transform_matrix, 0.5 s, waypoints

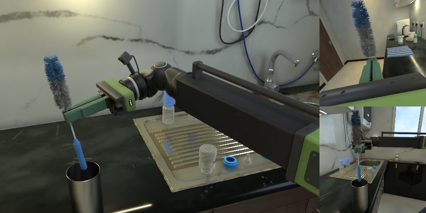R 192 848 314, -86 49 -16, 50 87 0, 4. Camera -302 376 667, 80 39 -45, 44 -90 0
matrix: -0.135 0.500 -0.856 0.192 0.078 0.866 0.493 0.848 0.988 0.000 -0.156 0.314; gripper: 0.004

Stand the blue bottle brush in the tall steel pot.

matrix: -0.148 0.500 -0.854 0.191 0.086 0.866 0.492 0.848 0.985 0.000 -0.171 0.222; gripper: 0.005
